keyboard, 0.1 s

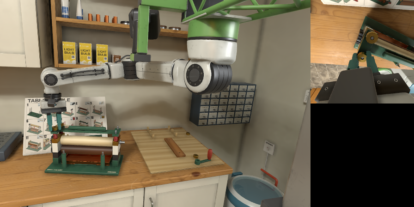R -428 330 817, 0 100 0, 82 0 57, 24. Base. Camera 1423, 1 23 97, 100 -6 0

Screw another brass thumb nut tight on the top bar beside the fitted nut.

> e11 x6
